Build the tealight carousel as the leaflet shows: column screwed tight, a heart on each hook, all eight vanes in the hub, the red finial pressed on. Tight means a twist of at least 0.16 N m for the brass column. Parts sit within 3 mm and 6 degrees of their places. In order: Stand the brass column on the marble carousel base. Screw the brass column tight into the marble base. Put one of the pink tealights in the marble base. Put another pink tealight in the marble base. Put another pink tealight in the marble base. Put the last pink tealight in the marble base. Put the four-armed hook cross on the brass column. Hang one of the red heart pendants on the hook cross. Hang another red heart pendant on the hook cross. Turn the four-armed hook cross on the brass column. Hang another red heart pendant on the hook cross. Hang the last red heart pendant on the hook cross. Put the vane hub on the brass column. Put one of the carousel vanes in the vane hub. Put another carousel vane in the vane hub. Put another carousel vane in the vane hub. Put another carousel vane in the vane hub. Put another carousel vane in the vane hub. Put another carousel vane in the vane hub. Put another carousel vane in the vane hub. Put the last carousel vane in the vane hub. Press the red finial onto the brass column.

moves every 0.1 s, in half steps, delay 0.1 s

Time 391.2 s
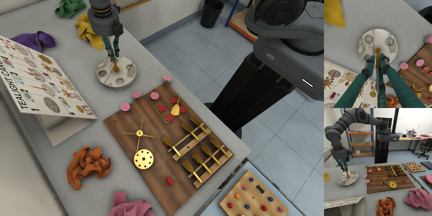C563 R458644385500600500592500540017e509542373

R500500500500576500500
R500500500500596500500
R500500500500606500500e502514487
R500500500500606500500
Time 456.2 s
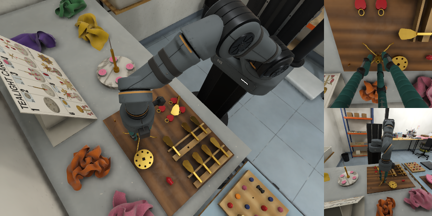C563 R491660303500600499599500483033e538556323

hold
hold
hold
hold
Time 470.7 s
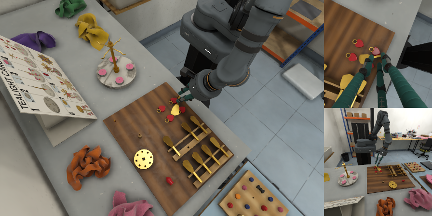C563 R534660344470592524477468592028e569540353

R489520502
R487524503
R491522505
R494520505
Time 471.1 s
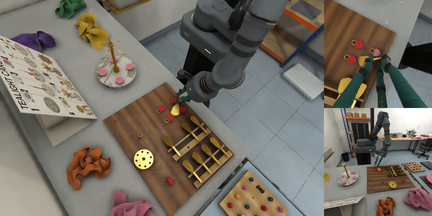C563 R532663344470592525477467592028e566542350

R495516504
hold
R500502500
hold
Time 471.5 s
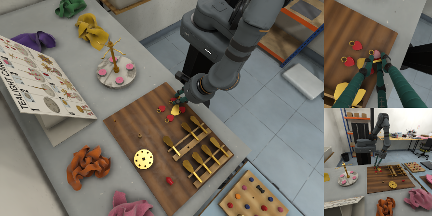C563 R531667345470592525477468592028e565544349

R500500500500500500480
hold
hold
hold
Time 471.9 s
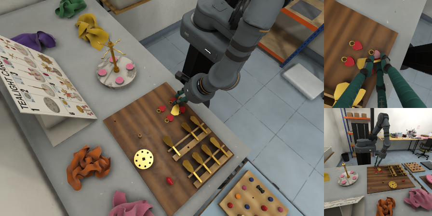C563 R531667345470592525477468592017e565544349

hold
hold
hold
hold
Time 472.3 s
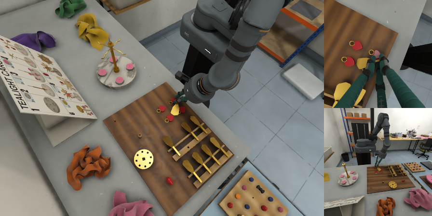C563 R531667345470592525477468592014e565544349

hold
hold
R500484497498504501500
R501468492496510501500
R503468476489530502500
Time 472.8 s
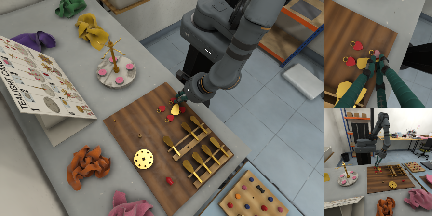C563 R531664344470592525479468593014e565543350

R504478459480550504500
R505482445473568505500
R506480434467584505500e498500507
R507482430469590504500e498506501
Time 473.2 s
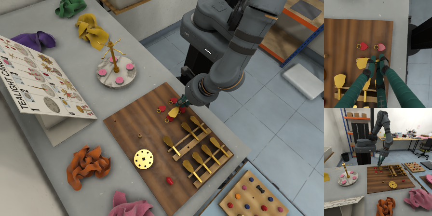C563 R533659335476595520522485596014e565540351

R509484428470590502500
R509486428472590501500
R509490428473592497500
R508494427475592496500
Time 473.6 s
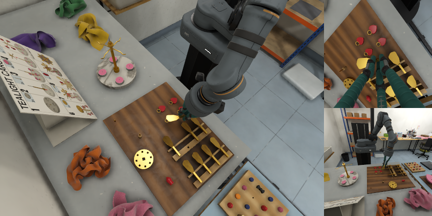C563 R535655319486598512580503560014e565542350

R508496427479592494500
R507498430483588493500
R507502435485580492500
R506508447488566492500
